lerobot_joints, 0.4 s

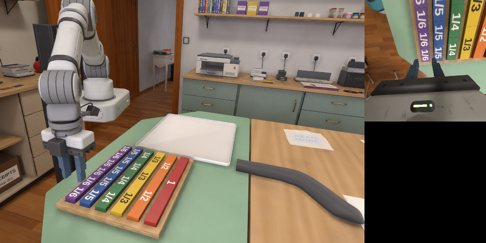R joints 73 52 69 0 59 30, 262 -644 946, 0 0 -100, 98 -22 0, 34. Torso joints 544. Base. Camera 547 -1098 1295, -4 93 -37, 100 6 6
{"j1.pos": 72.5, "j2.pos": 52.3, "j3.pos": 68.9, "j4.pos": -0.2, "j5.pos": 59.1, "j6.pos": 30.0, "grip.pos": 31, "t1.pos": 544.1, "forward.pos": 0.0, "left.pos": 0.0, "turn_left.pos": 0.0}

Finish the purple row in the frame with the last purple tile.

{"j1.pos": 72.7, "j2.pos": 48.9, "j3.pos": 70.6, "j4.pos": 0.1, "j5.pos": 61.2, "j6.pos": 29.7, "grip.pos": 67, "t1.pos": 544.2, "forward.pos": 0.0, "left.pos": 0.0, "turn_left.pos": 0.0}
